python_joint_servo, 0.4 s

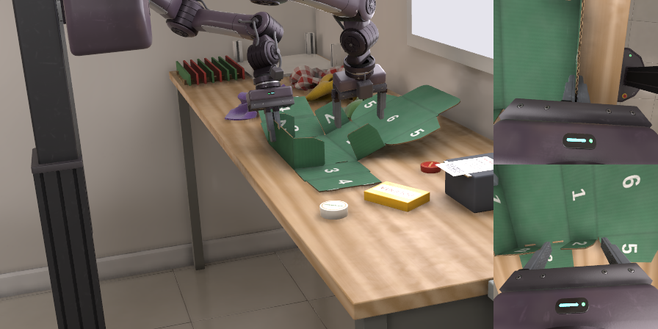R joints 85 37 -105 75 -57 11 42, 584 -163 106, 9 30 -95, 100 -4 8, 93. L joints 48 28 -71 92 -68 -22 46, 423 -3 39, -1 -37 -93, -100 2 0, 3. Torso joints 839. Base. Camera -52 -1795 585, 20 93 -31, 97 -24 -7
right.servo_j([1.492, 0.646, -1.827, 1.313, -0.990, 0.190, 0.732])
right.gripper.move(0.093)
left.servo_j([0.838, 0.495, -1.232, 1.606, -1.192, -0.386, 0.799])
left.gripper.move(0.003)
torso.move(0.839)
base.move(0.000, 0.000, 0.000)

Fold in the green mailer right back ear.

right.servo_j([1.481, 0.584, -1.856, 1.259, -1.081, 0.198, 0.738])
right.gripper.move(0.084)
left.servo_j([0.834, 0.494, -1.237, 1.599, -1.186, -0.383, 0.782])
left.gripper.move(0.000)
